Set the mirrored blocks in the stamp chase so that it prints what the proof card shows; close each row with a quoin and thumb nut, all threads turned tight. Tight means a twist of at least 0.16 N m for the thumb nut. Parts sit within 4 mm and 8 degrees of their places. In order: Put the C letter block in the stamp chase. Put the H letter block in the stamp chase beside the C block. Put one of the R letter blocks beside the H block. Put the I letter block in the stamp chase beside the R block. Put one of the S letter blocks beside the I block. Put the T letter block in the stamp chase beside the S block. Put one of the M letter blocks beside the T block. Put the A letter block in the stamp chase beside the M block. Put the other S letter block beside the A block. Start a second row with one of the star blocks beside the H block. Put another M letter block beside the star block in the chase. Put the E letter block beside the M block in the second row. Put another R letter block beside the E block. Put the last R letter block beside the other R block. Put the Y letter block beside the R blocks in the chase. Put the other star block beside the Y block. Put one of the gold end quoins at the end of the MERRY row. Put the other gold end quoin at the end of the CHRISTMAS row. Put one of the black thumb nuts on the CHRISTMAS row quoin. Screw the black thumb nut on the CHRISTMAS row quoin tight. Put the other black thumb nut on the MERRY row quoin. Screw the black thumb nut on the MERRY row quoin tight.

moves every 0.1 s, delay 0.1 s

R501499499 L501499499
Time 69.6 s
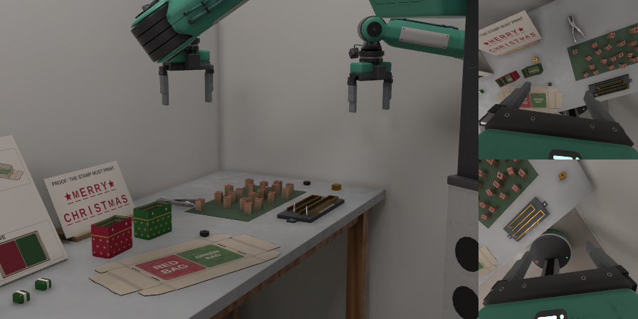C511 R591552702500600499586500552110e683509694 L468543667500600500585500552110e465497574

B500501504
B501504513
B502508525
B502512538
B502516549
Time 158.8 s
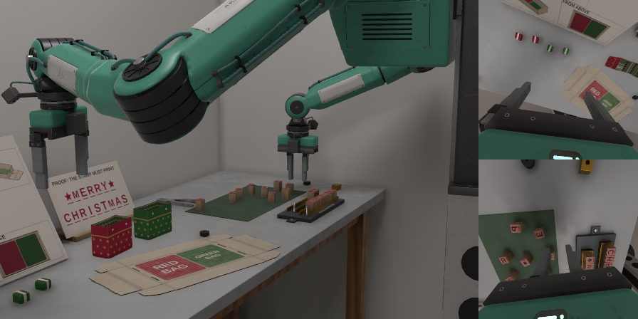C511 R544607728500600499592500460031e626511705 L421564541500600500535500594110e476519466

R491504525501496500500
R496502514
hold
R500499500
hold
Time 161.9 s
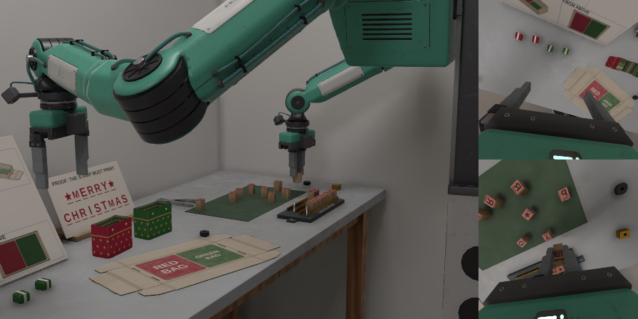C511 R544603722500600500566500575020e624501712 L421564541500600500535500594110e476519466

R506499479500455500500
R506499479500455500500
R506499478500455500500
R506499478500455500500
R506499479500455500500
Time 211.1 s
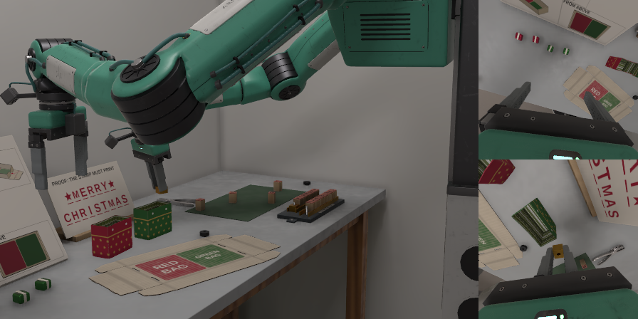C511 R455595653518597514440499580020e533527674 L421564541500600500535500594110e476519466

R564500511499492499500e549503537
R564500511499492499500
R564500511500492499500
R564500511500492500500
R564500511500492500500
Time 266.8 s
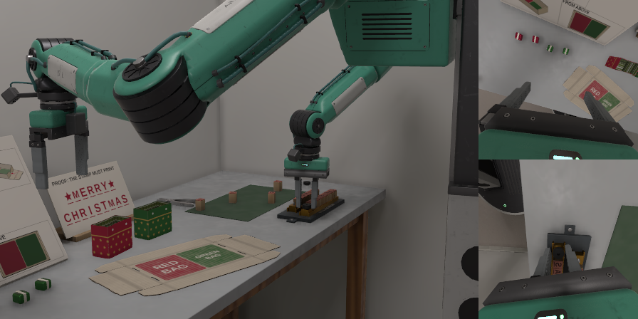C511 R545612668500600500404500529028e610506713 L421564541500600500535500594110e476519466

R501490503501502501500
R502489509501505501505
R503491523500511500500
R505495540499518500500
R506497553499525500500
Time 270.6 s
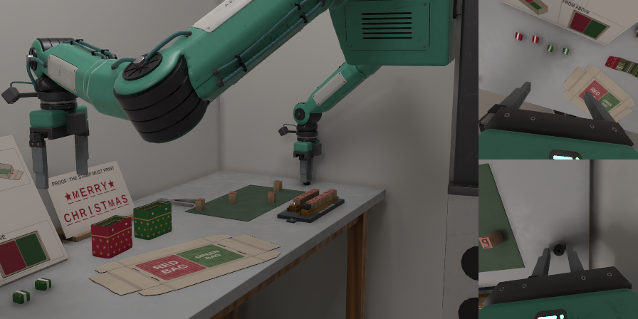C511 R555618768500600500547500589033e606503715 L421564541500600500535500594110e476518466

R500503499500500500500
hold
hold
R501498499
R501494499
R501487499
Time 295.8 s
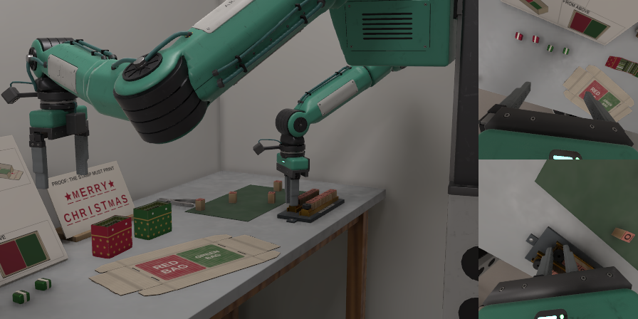C511 R537612679500600500469500595021e610510711 L421564541500600500535500594110e476519466

R500499500500497500510
R501499499500484500506
R501499498500468501500
R502500497500454500500
R503500497500445500500
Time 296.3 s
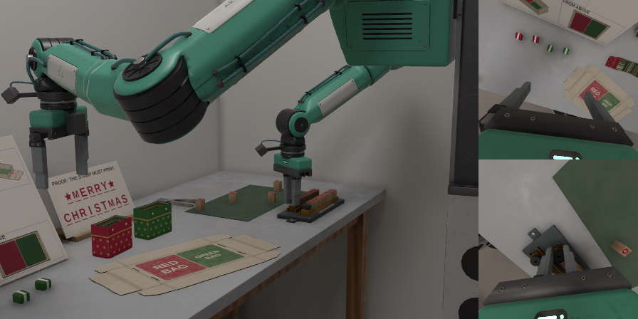C511 R537612678500600500441500581021e609509712 L421564541500600500535500594110e476519466

R504500497500441500500
R504499498500442500500
R504499498500449500500
R504499499501462500490
R502499499500493500500
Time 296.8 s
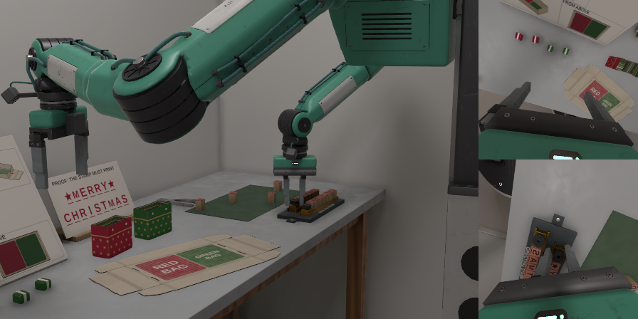C511 R539612677500600500400500494022e606505714 L421564541500600500535500594110e476519466

R499499500500523500500
R497499500500544501500
R497499501500555501500
R497499502500559500500
R497499503500558500500e504507496
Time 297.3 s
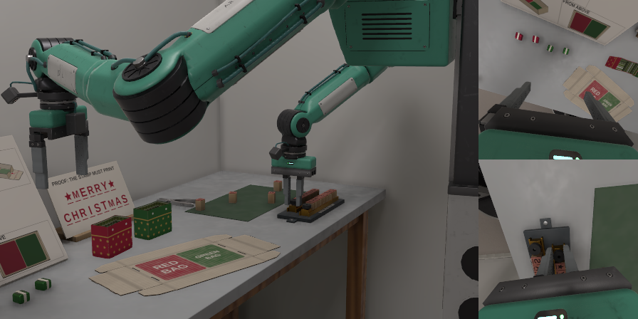C511 R537612677500600500415500552021e608507713 L421564541500600500535500594110e476519466

R498499503500551501500
R499499502500537501510
R500499501500507500506
R502499498500477500500
R503499497500456500500
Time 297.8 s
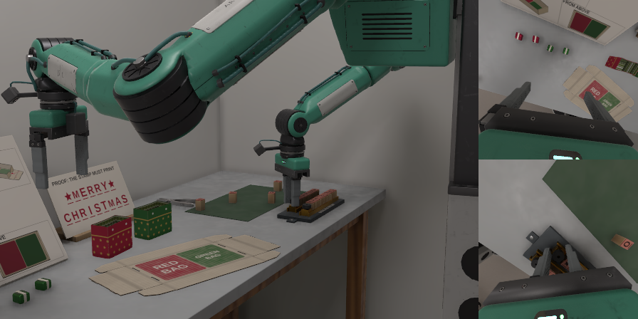C511 R536612679500600500454500589027e610510711 L421564541500600500535500594110e476519466

R504499496500445500500
R504499497501441500500
R504499497501442500500
R504499498500449500500
R504499499500463500490
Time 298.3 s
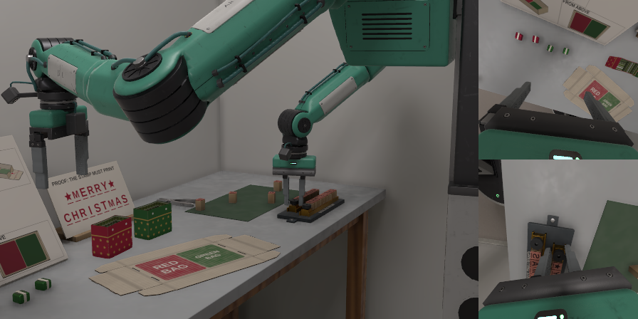C511 R538612677500600500400500509027e607506714 L421564541500600500535500594110e476519466

R502499500500493500500
R499499500500523500500
R498499500500544500500
R497499501500555500494
R497499502500559500500
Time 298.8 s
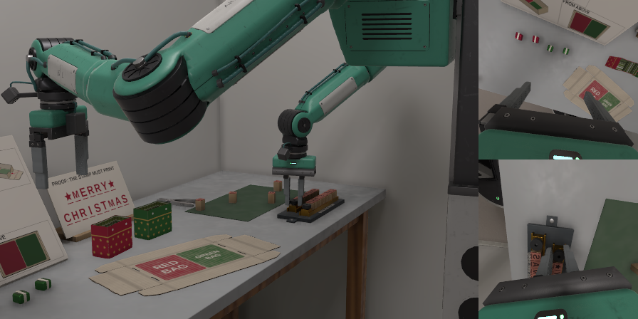C511 R538612677500600500405500532023e607506714 L421564541500600500535500594110e476519466

R498499503500558500500e503507496
R498499503500551500500
R499499502500538501510
R501499500500507501504
R502499498500477500500
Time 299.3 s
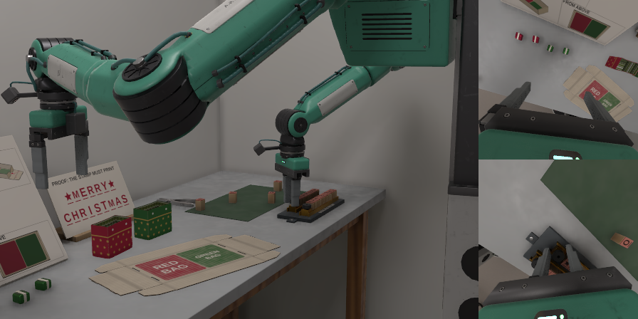C511 R536612679500600501463499593032e610510711 L421564541500600500535500594110e476519466

R502499497500455499500
R503499496500445499500
R504499497500441500500
R505499498500442500500
R504499498500449500500
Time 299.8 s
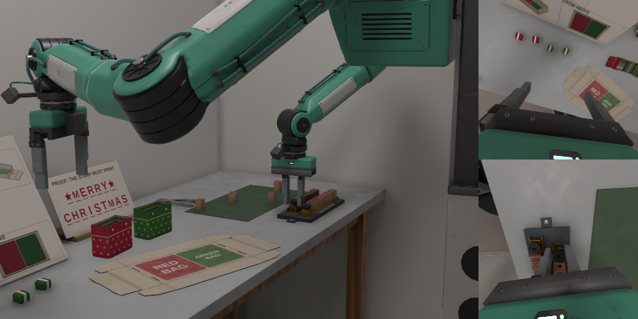C511 R538612678500600500404500529027e607507713 L421564541500600500535500594110e476519466

R503499499500462500490
R501499500500492500500
R499499500500523500500
R498499500500545500500
R497499501500555500500
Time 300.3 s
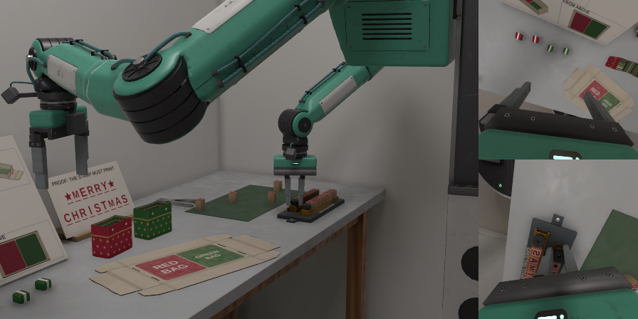C511 R538612677500600500401500512021e607505714 L421564541500600500535500594110e476519466

R497499502500559501495
R498499502500558501500
R498499503500551501500e503506496
R499499502500540501500
R500499501500523501500
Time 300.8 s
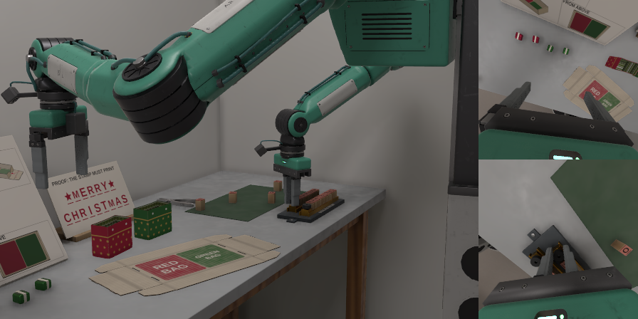C511 R537612678500600500456500590021e609509711 L421564541500600500535500594110e476519466

hold
hold
R501499500501500500500
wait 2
R501499499501484500510
R502499498501467500506
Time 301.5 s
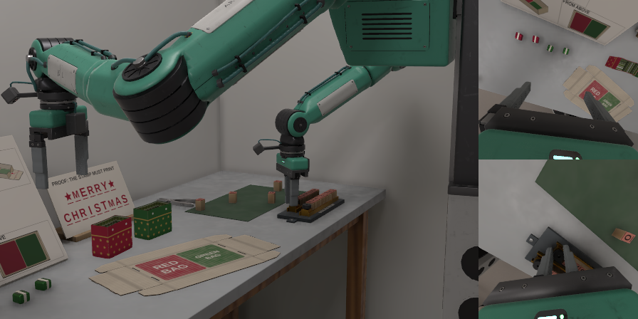C511 R536612679500600500466500594022e610510711 L421564541500600500535500594110e476519466

R503499497500454500500
R503499496500445500500
R504499497501441500500
R504499498501442500500
R504499499500450500500
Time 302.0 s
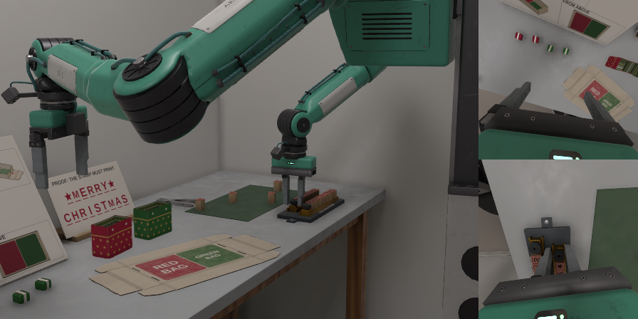C511 R538612677500600500404500528027e607507713 L421564541500600500535500594110e476519466

R503499499500463500489
R502499499500492500500
R499499500500523500500
R498499500500545500500
R497499501500555500494
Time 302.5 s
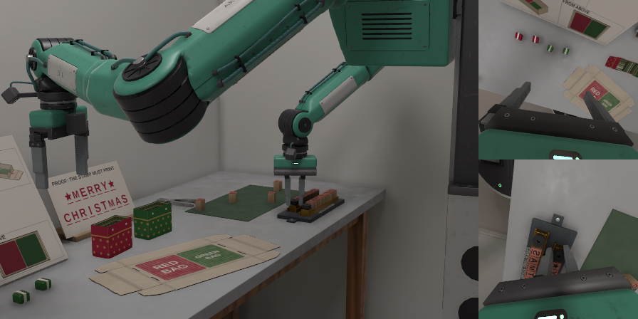C511 R538612677500600500401500512022e607505714 L421564541500600500535500594110e476519466

R497499502500559500500
R497499502500558501500
R498499503500551501500e503505497
R499499502500538501510
R500499500500507500505
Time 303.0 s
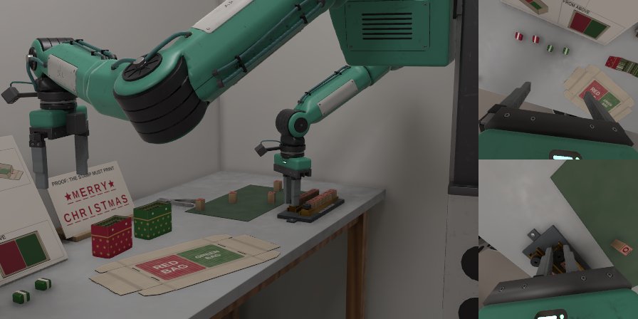C511 R537612678500600500456500590026e609509711 L421564541500600500535500594110e476519466

R502499498500477500500
R503499497500455500500
R503499496500445500500
R504499497500441500500
R505499498500442500500
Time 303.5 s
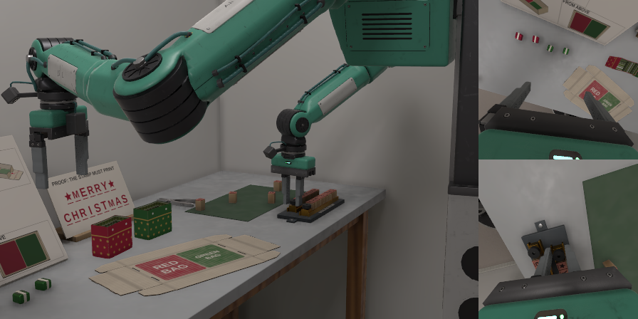C511 R537612678500600500413500549027e608507713 L421564541500600500535500594110e476519466

R504499498500449500500
R503500499501462500490
R501500500500493500500
R499499500500523500500
R498499500500544500500
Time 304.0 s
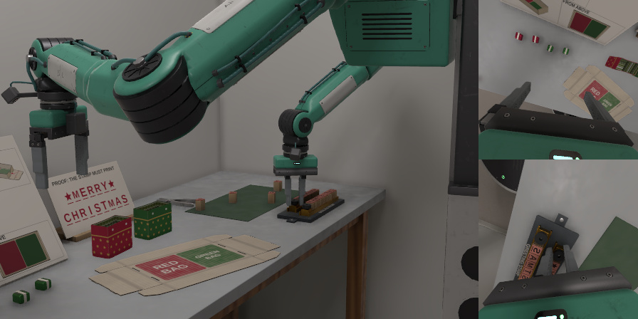C511 R538612677500600500400500496022e606505715 L421564541500600500535500594110e476519466

R497499501500555501500
R497499502500559501493
R497499502500559501504
R498499503500551501500
R499499502500538501510
